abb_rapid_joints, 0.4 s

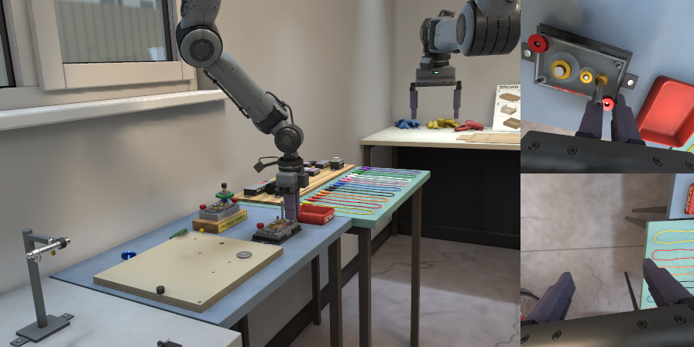R joints 16 -5 -17 81 -1 -98 19, 508 -95 1100, 0 0 -100, 0 100 0, 94. L joints 15 28 -53 60 -38 -39 -12, 343 255 850, 0 0 -100, 100 -3 0, 17. Torso joints 763. Base. Camera -828 -188 1239, 89 40 -21, 40 -91 -6
T_ROB_R: MoveAbsJ [16.2,-5.2,-16.9,80.6,-0.9,-97.6,18.6], vmax, fine, tool0;
T_ROB_R: g_MoveTo 94.0;
T_ROB_L: MoveAbsJ [15.0,28.2,-53.1,60.0,-37.9,-39.4,-12.5], vmax, fine, tool0;
T_ROB_L: g_MoveTo 16.7;
Set_torso [763.3];
Set_base [0.0,0.0,0.0];

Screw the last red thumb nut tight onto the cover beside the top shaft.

T_ROB_L: MoveAbsJ [17.7,29.5,-59.0,60.3,-38.3,-37.0,-23.1], vmax, fine, tool0;
T_ROB_L: g_MoveTo 31.7;
Set_base [-0.1,-0.1,0.0];
